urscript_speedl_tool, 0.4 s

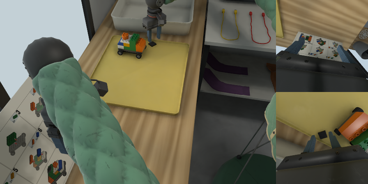R 63 725 1068, 0 100 0, -85 0 -53, 44. L -170 492 350, 0 100 0, -20 0 -98, 110. Camera 780, -2 73 69, 100 3 0

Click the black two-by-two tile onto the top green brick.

speedl(in_tool([0.000, 0.001, 0.007, 0.00, 0.00, -0.21]), a=5) # right
rq_move(152) # right
speedl(in_tool([0.000, 0.000, 0.000, 0.00, 0.00, 0.00]), a=5) # left
rq_move(0) # left
